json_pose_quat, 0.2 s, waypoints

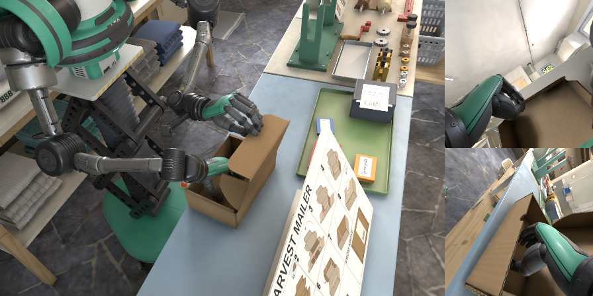R 503 -219 19, 33 -3 -94, 17 98 3, 42, tips 15 18 124, 21 76 125, 4 75 125, -13 76 122, -27 78 109. L 571 -178 216, 90 -14 -42, -42 6 -91, 0, tips 15 -39 124, 19 -52 126, 5 -53 124, -12 -52 122, -27 -51 109. Base. Camera 778 -721 784, -32 61 -73, 92 39 -9
{"right": {"position": [0.503, -0.219, 0.019], "rotation": [0.167, 0.087, 0.982, -0.001], "gripper": 0.042, "thumb": [0.015, 0.018, 0.124], "index": [0.021, 0.076, 0.125], "middle": [0.004, 0.075, 0.125], "ring": [-0.013, 0.076, 0.122], "little": [-0.027, 0.078, 0.109]}, "left": {"position": [0.571, -0.178, 0.216], "rotation": [0.348, -0.549, 0.640, -0.411], "gripper": 0.000, "thumb": [0.015, -0.039, 0.124], "index": [0.019, -0.052, 0.126], "middle": [0.005, -0.053, 0.124], "ring": [-0.012, -0.052, 0.122], "little": [-0.027, -0.051, 0.109]}, "base": [0.000, 0.000, 0.000]}

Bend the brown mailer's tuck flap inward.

{"right": {"position": [0.503, -0.219, 0.010], "rotation": [0.161, 0.085, 0.983, -0.008], "gripper": 0.046, "index": [0.023, 0.082, 0.126], "middle": [0.003, 0.075, 0.125], "little": [-0.027, 0.079, 0.110]}, "left": {"position": [0.574, -0.179, 0.202], "rotation": [0.368, -0.535, 0.624, -0.434], "thumb": [0.017, -0.058, 0.115], "index": [0.020, -0.039, 0.121], "middle": [0.005, -0.048, 0.123], "ring": [-0.012, -0.050, 0.121], "little": [-0.028, -0.050, 0.109]}}
